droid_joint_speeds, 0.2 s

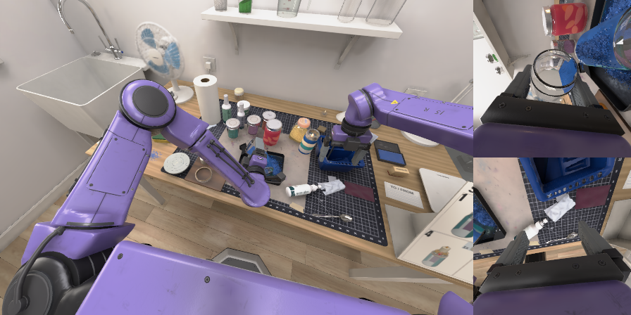R joints 128 40 46 93 86 101 9, 516 -269 161, -13 -12 -98, -5 -99 13, 94. L joints 113 3 48 118 -12 117 -7, 523 24 138, 98 10 -19, -22 25 -94, 71. Torso joints 665. Base. Head 12 53. Camera 123 15 609, 59 12 -80, 20 -98 0

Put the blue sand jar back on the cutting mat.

[0.00, 0.01, 0.00, 0.01, 0.00, -0.01, 0.01, 0.00, -0.24, 0.55, 0.29, 0.13, 0.02, -0.39, 0.27, 0.37, 0.004, 0.000, 0.000, 0.00, 0.00, 0.00]
